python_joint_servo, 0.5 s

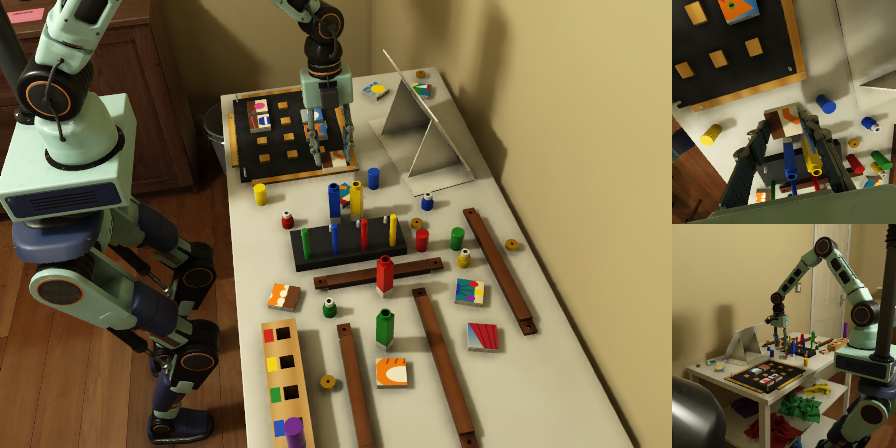R joints 8 33 13 107 -23 43 -69, 509 -20 897, 1 -14 -99, 100 -2 1, 49. Torso joints 357. Base. Camera 383 -996 1730, 9 68 -73, 98 -17 -4
arm.servo_j([0.140, 0.580, 0.229, 1.861, -0.397, 0.751, -1.204])
arm.gripper.move(0.049)
torso.move(0.357)
base.move(0.000, 0.000, 0.000)

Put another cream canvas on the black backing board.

arm.servo_j([-0.070, 0.437, 0.245, 2.191, -0.420, 0.610, -0.912])
arm.gripper.move(0.041)
